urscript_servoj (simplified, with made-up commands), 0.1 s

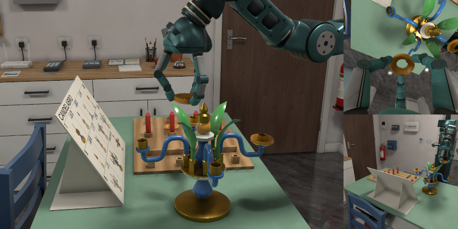R joints -17 78 49 -13 -87 -160, 704 169 338, 4 4 -100, -99 11 -4, 49, tips 0 -29 152, 31 18 152, -29 17 152. Torso joints 716. Base. Camera 815 967 571, -9 -94 -32, -99 10 -1
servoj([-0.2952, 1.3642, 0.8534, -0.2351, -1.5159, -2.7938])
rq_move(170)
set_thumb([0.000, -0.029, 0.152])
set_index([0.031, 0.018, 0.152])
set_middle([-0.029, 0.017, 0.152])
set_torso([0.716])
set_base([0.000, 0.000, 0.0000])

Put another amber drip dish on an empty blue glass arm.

servoj([-0.2898, 1.3687, 0.8389, -0.2296, -1.5065, -2.7938])
rq_move(195)
set_thumb([0.000, -0.010, 0.144])
set_index([0.003, 0.005, 0.140])
set_middle([-0.001, 0.003, 0.138])
set_base([-0.013, 0.000, 0.0540])
